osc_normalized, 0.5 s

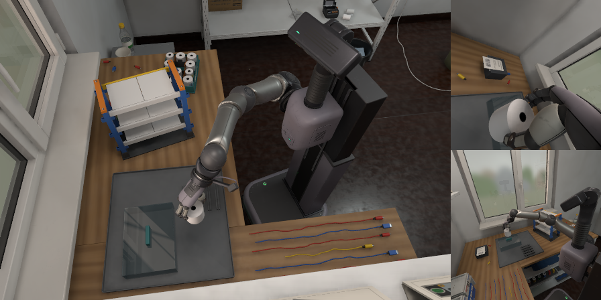R 572 202 317, 0 0 -100, 94 33 0, 53, tips 12 6 105, 20 72 105, 5 72 105, -9 36 47. Base. Camera 619 578 1207, -20 -50 -84, -93 37 0

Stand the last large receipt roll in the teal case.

[-0.123, -0.546, 0.483, 0.004, -0.001, -0.260, 0.05, 0.000, 0.000, 0.000, 0.000, 0.000, 0.000, 0.000, 0.000, 0.000, 0.000, 0.000, 0.000, 0.000, 0.000, 0.000]
